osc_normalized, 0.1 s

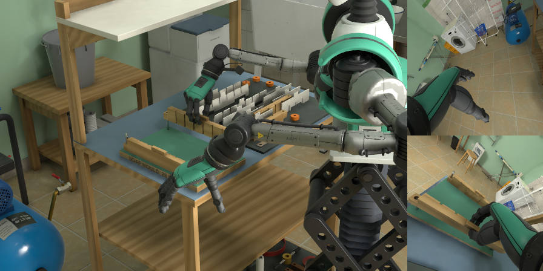R 488 -260 915, 4 1 -100, 52 85 3, 15, tips 15 32 124, 24 61 125, 6 62 126, -10 43 56, -22 42 51. L 337 449 1069, 0 0 -100, -100 0 0, 96, tips 15 12 123, 21 -106 124, 4 -106 125, -13 -107 122, -28 -104 102. Base. Camera 47 1548 1833, 21 -86 -47, -98 -22 -3

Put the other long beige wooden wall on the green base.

[0.007, 0.009, -0.008, 0.000, 0.000, 0.000, 1.00, 0.000, 0.000, 0.000, 0.000, 0.000, 0.000, 0.000, 0.000, 0.000, 0.000, 0.000, 0.000, 0.000, 0.000, 0.000, 0.000, 0.000, 0.000, 0.000, 0.000, 0.000, -1.00, 0.000, 0.000, 0.000, 0.000, 0.000, 0.000, 0.000, 0.000, 0.000, 0.000, 0.000, 0.000, 0.000, 0.000, 0.000, 0.000, 0.000, 0.000]
